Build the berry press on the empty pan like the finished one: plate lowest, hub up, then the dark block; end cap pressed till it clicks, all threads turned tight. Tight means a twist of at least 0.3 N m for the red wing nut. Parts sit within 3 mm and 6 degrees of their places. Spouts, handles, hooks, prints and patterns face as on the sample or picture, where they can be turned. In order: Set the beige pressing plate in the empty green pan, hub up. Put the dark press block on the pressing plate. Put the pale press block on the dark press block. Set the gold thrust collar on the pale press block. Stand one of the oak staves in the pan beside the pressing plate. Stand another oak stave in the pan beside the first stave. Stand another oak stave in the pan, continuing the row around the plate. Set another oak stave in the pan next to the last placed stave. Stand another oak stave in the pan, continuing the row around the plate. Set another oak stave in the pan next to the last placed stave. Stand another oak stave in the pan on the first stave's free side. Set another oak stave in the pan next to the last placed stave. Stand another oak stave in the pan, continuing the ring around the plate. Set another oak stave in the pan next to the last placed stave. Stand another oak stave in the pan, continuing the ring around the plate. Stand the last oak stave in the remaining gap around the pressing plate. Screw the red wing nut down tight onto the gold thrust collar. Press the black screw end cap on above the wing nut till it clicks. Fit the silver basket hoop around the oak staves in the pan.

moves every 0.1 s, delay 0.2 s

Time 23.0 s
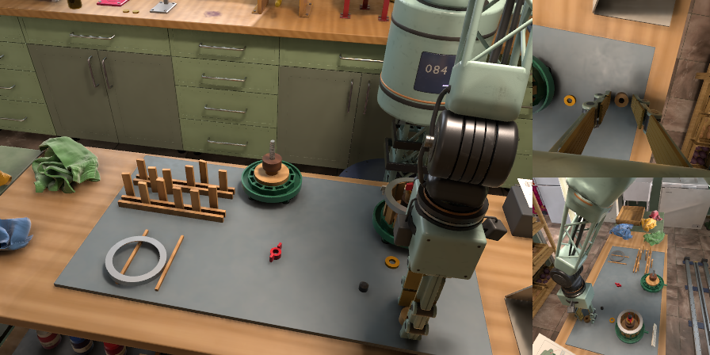C538 R562661365500600500484500401053e582479429

hold
R500500500
hold
hold
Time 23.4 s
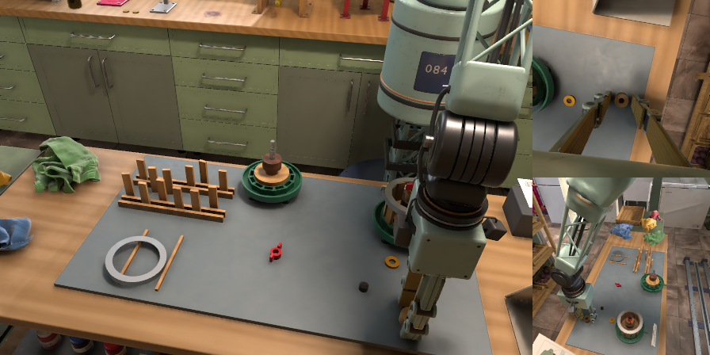C538 R562661365500600500484500401049e582479429

hold
hold
hold
R500499500500500500490
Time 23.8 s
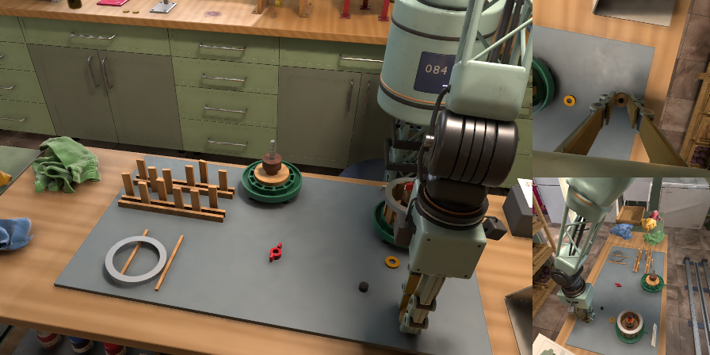C538 R562661365500600500484500401031e582479429

R500494500
R499488502
R494479509
R488474518
R479474529
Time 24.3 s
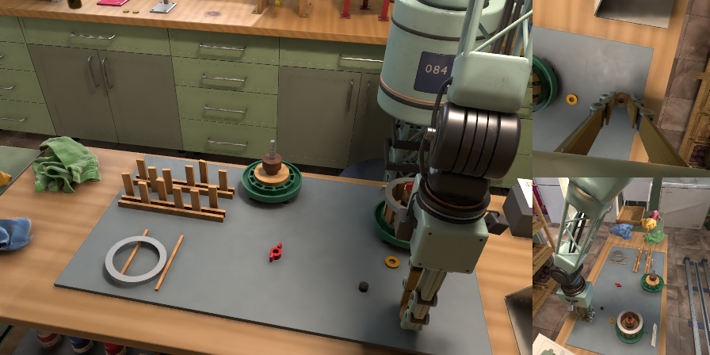C538 R562657366500600500484500401030e582477430

R474481539
R471485544
R471484543
R470484543
